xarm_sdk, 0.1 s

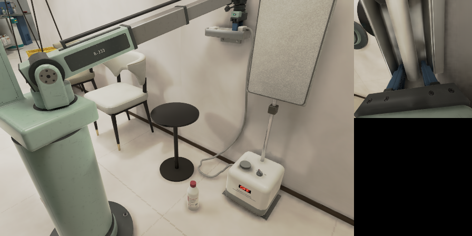R 1002 -341 1022, 0 0 -100, 100 -9 0, 43. Camera -287 -874 1231, 69 53 -49, 60 -80 -3
arm.set_servo_cartesian([1002.0, -340.8, 1021.6, -179.9, 0.1, 84.8])
arm.set_gripper_position(385)

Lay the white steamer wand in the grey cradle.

arm.set_servo_cartesian([1001.4, -338.7, 1043.6, -179.9, 0.1, 84.7])
